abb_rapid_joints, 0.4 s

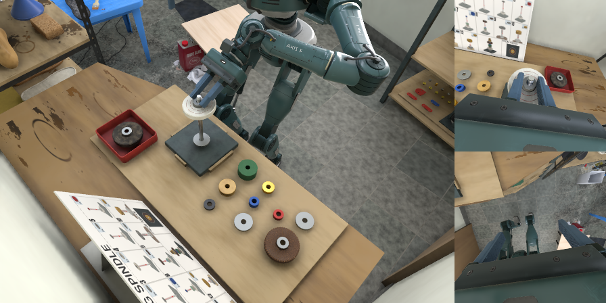R joints 122 51 -95 115 -64 99 -114, 369 -194 261, 0 0 -100, 0 -100 0, 110. L joints 82 50 -77 121 34 -73 -111, 561 165 219, 86 -8 -50, -10 -100 0, 27. Torso joints 390. Base. Camera 975 597 857, -44 -35 -83, -66 75 3
T_ROB_R: MoveAbsJ [121.6,50.7,-95.3,115.5,-63.6,98.6,-114.1], vmax, fine, tool0;
T_ROB_R: g_MoveTo 110.0;
T_ROB_L: MoveAbsJ [82.1,50.3,-77.1,120.9,34.4,-72.7,-111.1], vmax, fine, tool0;
T_ROB_L: g_MoveTo 27.4;
Set_torso [390.2];
Set_base [0.0,0.0,0.0];

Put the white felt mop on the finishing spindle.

T_ROB_L: MoveAbsJ [70.6,50.2,-82.4,119.2,18.7,-66.3,-104.3], vmax, fine, tool0;
T_ROB_L: g_MoveTo 26.2;
Set_base [0.2,0.2,0.0];
